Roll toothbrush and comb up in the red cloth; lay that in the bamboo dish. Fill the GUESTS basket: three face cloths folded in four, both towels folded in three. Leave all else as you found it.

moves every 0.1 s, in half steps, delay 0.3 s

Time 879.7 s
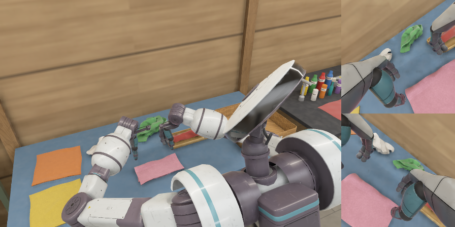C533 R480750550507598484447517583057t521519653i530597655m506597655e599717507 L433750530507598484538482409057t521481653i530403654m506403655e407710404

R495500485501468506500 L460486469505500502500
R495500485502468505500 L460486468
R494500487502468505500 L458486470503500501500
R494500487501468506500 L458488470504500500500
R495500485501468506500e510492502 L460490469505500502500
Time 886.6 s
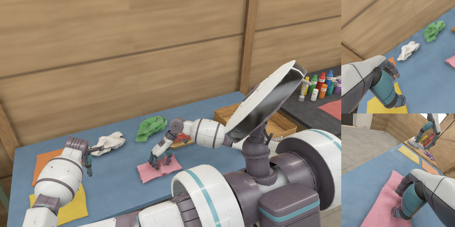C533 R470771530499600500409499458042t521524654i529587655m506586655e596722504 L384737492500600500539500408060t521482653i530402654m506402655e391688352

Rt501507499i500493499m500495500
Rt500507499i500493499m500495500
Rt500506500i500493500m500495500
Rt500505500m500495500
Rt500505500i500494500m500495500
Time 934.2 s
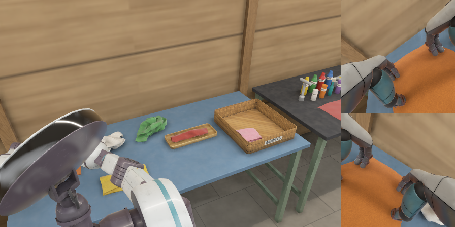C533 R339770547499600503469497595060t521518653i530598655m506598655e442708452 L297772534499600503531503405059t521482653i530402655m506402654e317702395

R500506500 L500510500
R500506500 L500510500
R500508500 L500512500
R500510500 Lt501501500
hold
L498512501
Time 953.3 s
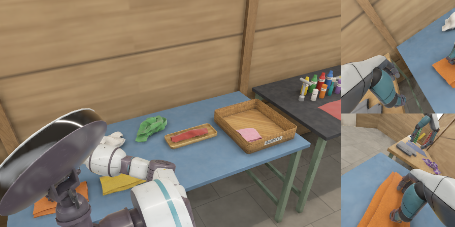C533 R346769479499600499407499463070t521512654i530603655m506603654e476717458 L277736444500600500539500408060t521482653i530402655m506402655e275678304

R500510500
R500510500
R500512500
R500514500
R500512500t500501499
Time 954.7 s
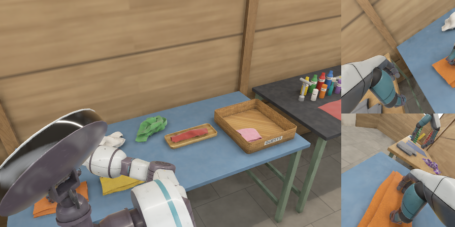C533 R346771479499600499407498463070t521512653i530603655m506603654e475718457 L277736444500600500539500408060t521482653i530402655m506402655e275678304

Ri500495500m500495500
Rt500504500i500495500m500495500
Rt500505500i500495500m500495500
Ri500495500m500495500
Rt501505500i500494500m500495500
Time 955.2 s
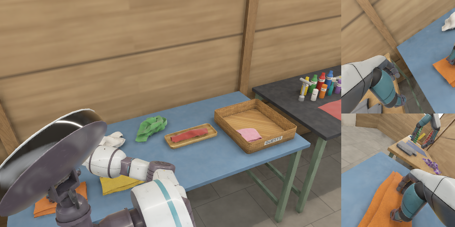C533 R345771479499600499407499463061t521516653i530598655m506597654e475718457 L277736444500600500539500408060t521482653i530402655m506402655e275678304

Rt501505500i500494500m500495500
Rt501505500i500494500m500496500
Rt500505500i500494500m500496501
Rt500505500i500494500m500496501
Rt500506500i500493500m500496501
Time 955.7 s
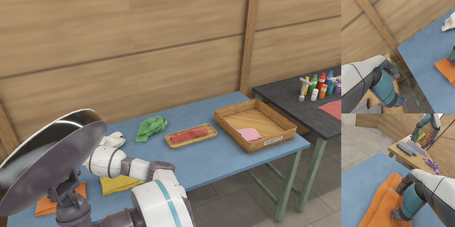C533 R345771479499600499407499463052t521519653i529591655m506591654e475718457 L277736444500600500539500408060t521482653i530402655m506402655e275678304

Rt500506500i500493500m500495500
Rt501506500i500493500m500495500
Rt501506500i500492499m500495500
Rt500506500i500492499m500495500
Rt500507499i500493499m500495500
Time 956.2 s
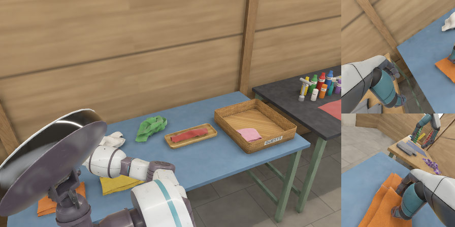C533 R345771479499600499407499463040t521523654i529583655m506584654e475718457 L277736444500600500539500408060t521482653i530402655m506402655e275678304

Rt500507500i500494500m500496501
Rt500507500i500495500m500496501
Rt501506500i500495500m500496500
Rt501507500i500493500m500495500
Rt501508500i500494500m500495500
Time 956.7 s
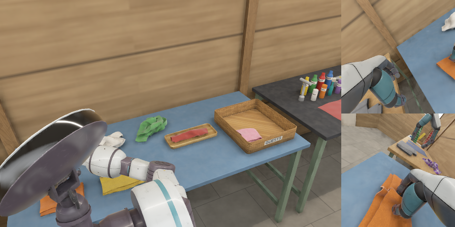C533 R345771479499600500407499463025t521530653i529574655m506576654e475718457 L277736444500600500539500408060t521482653i530402655m506402655e275678304

Rt500508499i500493499m500495500
Rt500504499i500492499m500495500
Ri500497499m500495500
Rm500495500
R503512501m500494500
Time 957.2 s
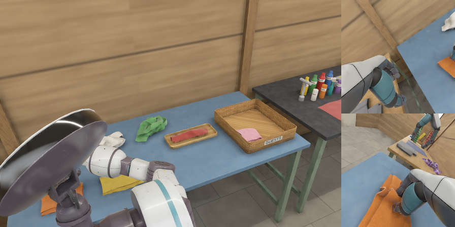C533 R345771479499600500407499463013t521535654i529568655m506570655e475718457 L277736444500600500539500408060t521482653i530402655m506402655e275678304

Ri500498499m500499499
Rt502516496i500490496m500496497
Rt503529492i499481493m500493496
Rt504537486i499476489m501489494
Rm501490495
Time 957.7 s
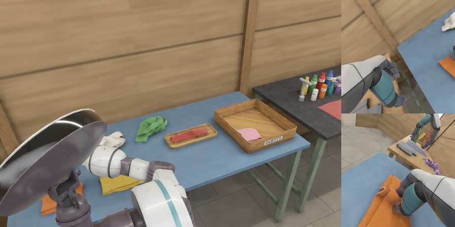C533 R345771479499600500407499463011t521535654i530567655m506565655e475718457 L277736444500600500539500408060t521482653i530402655m506402655e275678304

Rt505535487i500477490m501489495
hold
R500498500t504535487i499476490
R501490502t504536486i499476489m501488495
R501480502t504537486i499475489
R503464501502500499500
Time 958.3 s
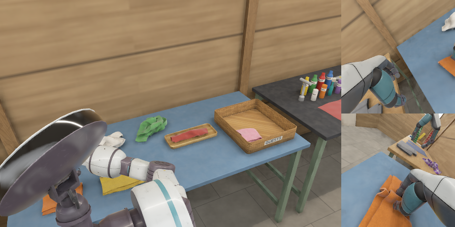C533 R345771479499600499407499463005t521538653i529564655m506564654e475718457 L277736444500600500539500408060t521482653i530402655m506402655e275678304

R503452501t504538486m501488494
R503448501t504540485i498476489m501488494
R503446501499502498500
R504446500499504498500m500488494
R506448499500506500500e513476514
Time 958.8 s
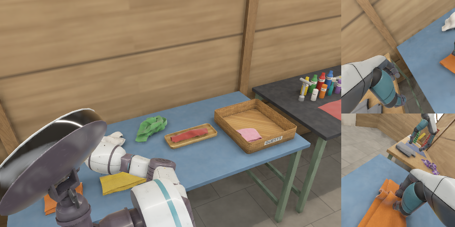C533 R346763479500600500407500464004t521537654i530561655m506562654e476715459 L277736444500600500539500408060t521482653i530402655m506402655e275678304

R509448500500508500500m500487494
R514448502498510501500
R521452502498512501500t505541484
R527454501500516500500m501488493
R536462502500520500500
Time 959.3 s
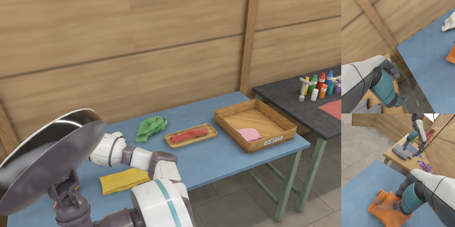C533 R348749479500600501405500468004t521537654i529561654m506562655e479709462 L277736444500600500539500408060t521482653i530402655m506402655e275678304

R541472504500522500500
R543478503499520498500
R536482502497518499500
R527490501498514501500
R518496501500510500500
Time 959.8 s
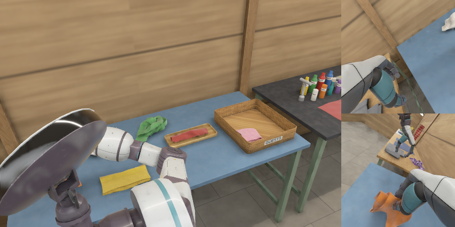C533 R356737480500600501401500484004t520537654i529561654m508562655e489706464 L277736444500600500539500408060t521482653i530402655m506402655e275678304

hold
R502500499
hold
hold
hold
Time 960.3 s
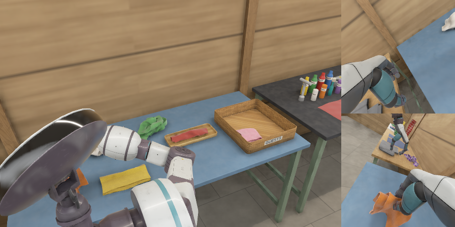C533 R362734480500600500400500495004t519537654i529561654m509562655e496706464 L277736444500600500539500408060t521482653i530402655m506402655e275678304

hold
hold
hold
hold
hold
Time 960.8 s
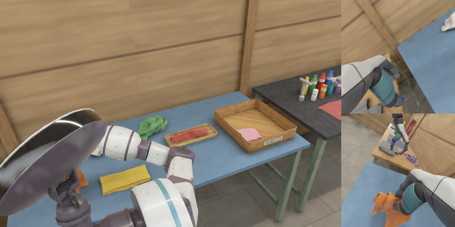C533 R362734480500600500400500495004t520537654i529561654m509562655e496706464 L277736444500600500539500408060t521482653i530402655m506402655e275678304

hold
hold
hold
hold
hold
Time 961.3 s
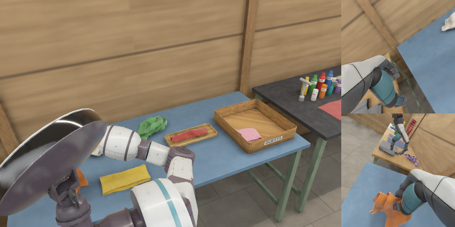C533 R362734480500600500400500495004t520537654i529560654m509562655e496706464 L277736444500600500539500408060t521482653i530402655m506402655e275678304

hold
hold
hold
hold
hold
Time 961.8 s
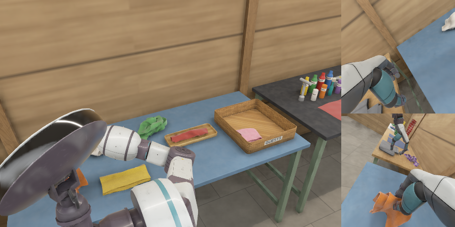C533 R362734480500600500400500495004t520537654i529560654m509562655e496706464 L277736444500600500539500408060t521482653i530402655m506402655e275678304

R519498503500506500500e522494501
R539494505500514500500e544492500
R558490507500520500500
R569490509500524500500
R578488509500528500500
R584488511500528500500
